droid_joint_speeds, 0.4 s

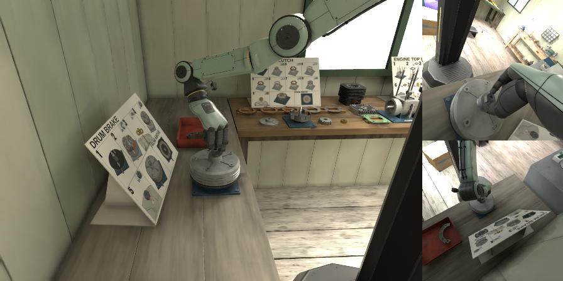R joints 43 47 28 17 -107 -152, 487 -328 137, 0 0 -100, -33 95 0, 13, tips 20 34 149, 21 80 150, 8 52 90, -13 48 80. Torso joints 811. Camera 729 441 575, -25 -85 -45, -96 29 0

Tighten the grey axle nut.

[0.11, -0.20, 0.40, 0.27, -0.03, 0.52, 1.00, 0.001, 0.023, -0.006, 0.002, -0.021, -0.005, 0.002, -0.001, -0.004, 0.000, 0.000, -0.004, 0.000]
